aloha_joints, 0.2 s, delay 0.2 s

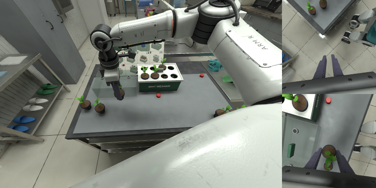R joints 103 17 -104 89 -78 81 -8, 470 -43 152, 1 0 -100, -97 22 -1, 55. L joints 105 81 -72 123 111 -115 -10, 311 360 291, 0 0 -100, -84 -54 -1, 20. Torso joints 366. Base. Head -23 52. Camera 140 -29 528, 57 -24 -78, -39 -92 0
[1.830, 1.408, -1.257, 2.145, 1.936, -2.014, -0.170, 0.15, 1.798, 0.299, -1.807, 1.551, -1.353, 1.409, -0.135, 0.43, 0.366, 0.000, 0.000, 0.000, -0.396, 0.899]

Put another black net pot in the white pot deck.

[1.830, 1.408, -1.257, 2.145, 1.936, -2.014, -0.171, 0.15, 1.899, 0.430, -1.769, 1.457, -1.274, 1.547, -0.125, 0.42, 0.366, 0.000, 0.000, 0.000, -0.394, 0.899]
